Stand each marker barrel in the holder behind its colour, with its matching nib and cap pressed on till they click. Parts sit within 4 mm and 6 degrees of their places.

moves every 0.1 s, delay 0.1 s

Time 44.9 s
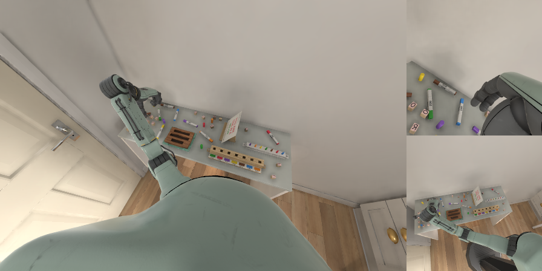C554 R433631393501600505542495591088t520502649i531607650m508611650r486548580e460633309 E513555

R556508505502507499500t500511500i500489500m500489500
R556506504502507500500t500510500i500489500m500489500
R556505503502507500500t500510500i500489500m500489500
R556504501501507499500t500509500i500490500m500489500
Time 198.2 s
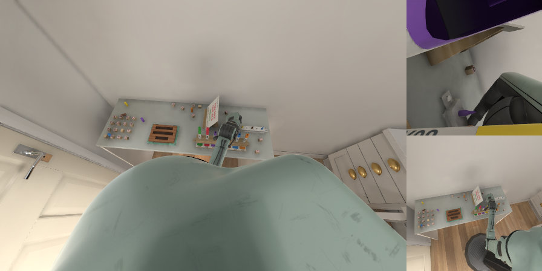C561 R555685370557581512494490599000t519541649i522569651m508553590r487549580e497662258 E467562

Rt501508497i501493497
Rt501509497i501492497m500500496r500500496
Rt501510497i501491497m500500496r500500497
R500495500t501507498i501494498m500500496r500500497
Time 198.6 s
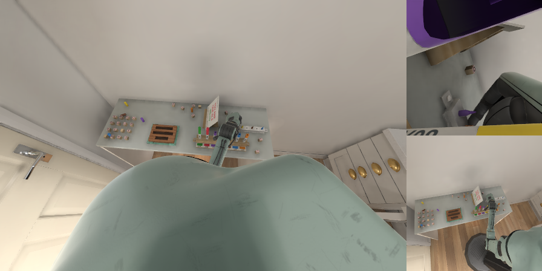C561 R555685370557582512494490599001t519541648i522569650m508553585r487549576e497662257 E467562

R500490500t501504499i501496499m500500496r500501497
R500484500m500500497r500501497
R500479498500502500500r500501498
R501468494500506500500r500501500
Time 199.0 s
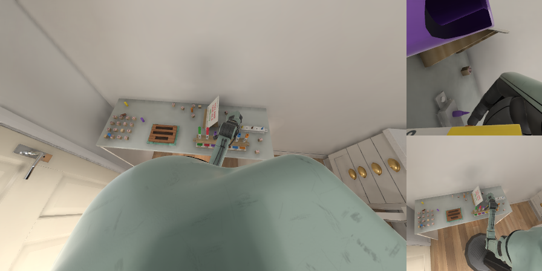C561 R555681370557581512493490599000t519542648i522568650m508553580r487550572e497662258 E467562

R503459489500509500500
R504455482500511500500
R505455476499513500500t500504499i500496499
R507460470499515500500t501505499i501495499m500500499r500500498
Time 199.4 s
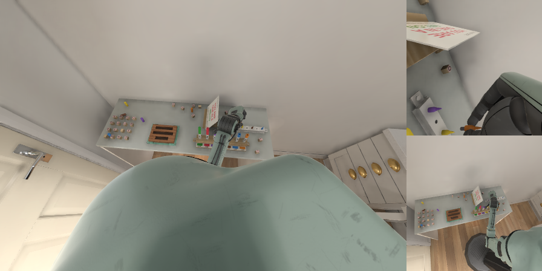C561 R556665365558581506505489599000t519542648i522568650m508553580r487550571e498662262 E467562

R508467465499517500500t501506498i501494498m500501498r500501497
R508480463499519500500t501507498i501493497m500501497
R508492465499519500500t501508498i501492497r500501498
R505506476499515500500
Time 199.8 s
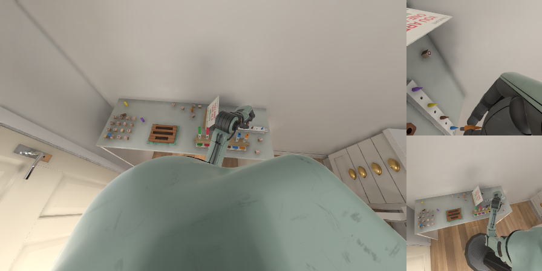C561 R559651350557582492529490595000t519543648i522567649m508554578r486551569e499662265 E467562

R503514488499510500500m500500499
R501511496t501506498i501494498
Rt501505499i501495499
R500501500t500502500i500498500m500500501r500500501
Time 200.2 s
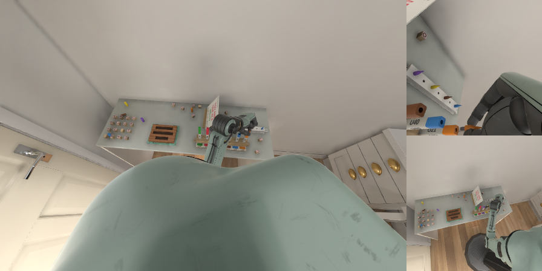C561 R561655343555582482544490590000t519543648i522567649m508554576r486552568e498662261 E467562

Rm500499502r500499502
Ri500497499m500499503r500499503
R499501498502500500500t501504499i501495499m500500503r500499502
R498503497503501501500
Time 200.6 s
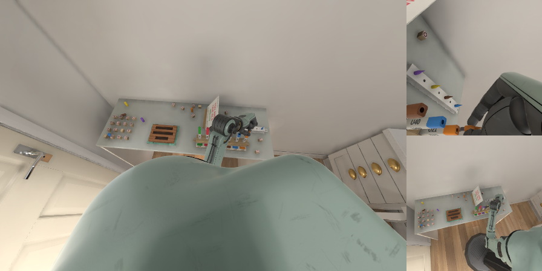C561 R561655343555582482544491590000t519542649i522568650m508553578r487551570e498662261 E467562

R500505498
R503505500
R503505501
R500504500
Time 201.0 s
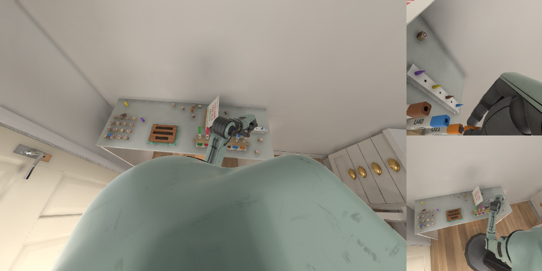C561 R561657343554583484544489589000t519542649i522567650m508553580r487550571e497662259 E467562

hold
hold
R500500500
hold
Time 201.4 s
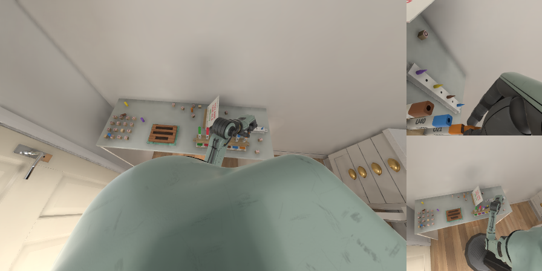C561 R561658342554583484544489589000t519542649i522567650m508554580r487550571e497662258 E467562

Rt500506498i500494498m500499501r500499501
R500501500t501510497i501490496m500499500
R499502500t501512497i501488496m500500498r500501499
R499502500i502489496m500501497r500501497
